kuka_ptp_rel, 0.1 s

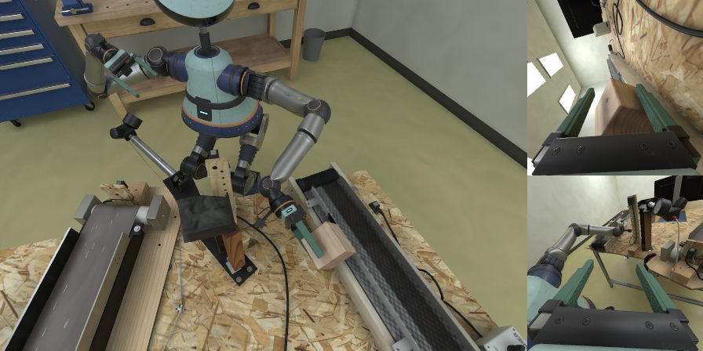R joints 61 49 -12 133 -70 68 27, 316 -74 1025, 24 93 -27, 89 -32 -33, 80. L joints 117 61 -136 85 -164 69 9, 595 605 867, 59 80 -13, -21 -1 -98, 78. Torso joints 105. Camera 851 547 1509, -56 -21 -80, -37 93 2

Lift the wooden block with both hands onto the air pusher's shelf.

L: PTP_REL {A1 -0.65, A2 -0.58, A3 -0.34, A4 -0.29, A5 -0.40, A6 0.17, A7 -0.28}
L: GRIP(77.7)
